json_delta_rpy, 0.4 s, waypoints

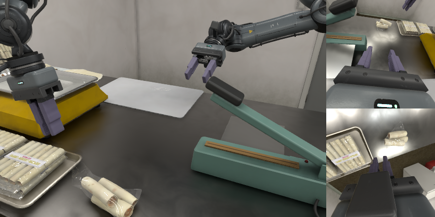R 627 -355 166, 12 24 -96, 43 86 27, 16. L 357 -18 196, 73 -46 -50, -53 -85 0, 47. Base. Camera 1082 -123 433, -90 0 -43, 0 100 1

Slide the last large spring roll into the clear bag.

{"right": {"position": {"x": -44.8, "y": -1.5, "z": 41.8}, "rotation": {"roll": 0.3, "pitch": 0.0, "yaw": -9.0}, "grip": 0.77}, "left": {"position": {"x": -0.2, "y": -0.4, "z": 0.0}}}
